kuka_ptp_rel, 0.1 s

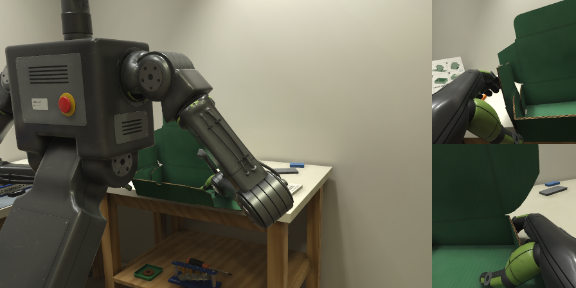R joints 0 43 -39 114 -3 -18 93, 421 -92 817, 26 76 -59, 96 -16 22, 79, tips 26 1 125, 24 96 125, 6 94 125, -10 41 65, -21 39 58. L joints -21 43 -55 134 -80 -64 116, 304 129 874, 73 -28 -62, -68 -33 -65, 87, tips 15 3 125, 21 -99 124, 4 -98 125, -12 -98 122, -27 -95 107. Torso joints 425. Base. Camera -601 -675 1184, 87 47 -18, 47 -88 -3

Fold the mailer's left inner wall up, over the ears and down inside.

R: GRIP(80.1)
L: PTP_REL {A1 0.03, A2 -0.14, A3 -0.07, A4 0.01, A5 -0.01, A6 -0.02, A7 -0.16}
L: GRIP(87.5)
L: SET_index({index_x -0.7, index_y 0.0, index_z 1.2})
